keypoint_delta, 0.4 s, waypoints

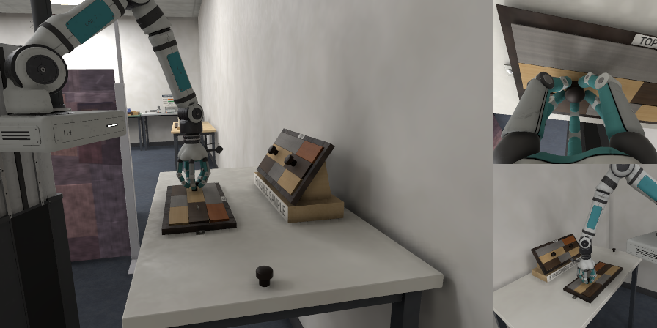R -193 313 1153, 0 100 0, -55 0 -83, 30, tips 0 -22 147, 21 -6 147, 13 19 147, -14 19 147, -22 -7 147. Base. Camera 364, 0 21 98, 100 2 0

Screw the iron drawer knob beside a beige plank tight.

R500498500503501503498501496t500498500i502500500m500501500r499502500l498500500 B500500500
